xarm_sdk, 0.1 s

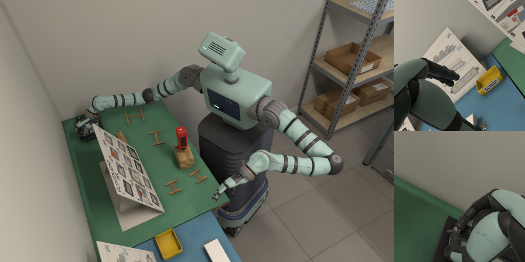R 597 -569 44, 24 18 -96, 84 -53 11, 0, tips 14 29 90, 16 47 91, 5 36 57. L 463 266 149, 43 -12 -89, -86 23 -45, 81, tips 13 10 103, 18 -89 104, 3 -89 105. Base. Camera 985 637 1165, -51 -48 -71, -66 75 -4
right.set_servo_cartesian([596.7, -569.1, 44.0, 173.5, -16.0, 59.6])
right.set_gripper_position(2)
right.move_thumb(14.1, 28.8, 89.9)
right.move_index(15.5, 46.7, 91.3)
right.move_middle(5.0, 36.5, 57.4)
left.set_servo_cartesian([463.4, 266.2, 148.7, -153.3, -0.5, -105.1])
left.set_gripper_position(850)
left.move_thumb(12.8, 10.3, 103.3)
left.move_index(17.8, -89.0, 104.3)
left.move_middle(3.4, -89.5, 105.3)
base.move(0.0, 0.0, 0.0)

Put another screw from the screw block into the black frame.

right.set_servo_cartesian([596.9, -569.1, 44.5, 173.8, -13.1, 59.5])
right.set_gripper_position(0)
right.move_thumb(14.0, 30.6, 89.1)
right.move_index(15.4, 45.0, 90.5)
right.move_middle(4.9, 36.5, 57.3)
left.set_servo_cartesian([463.4, 266.3, 148.6, -153.3, -0.5, -105.1])
left.move_thumb(12.7, 10.2, 103.3)
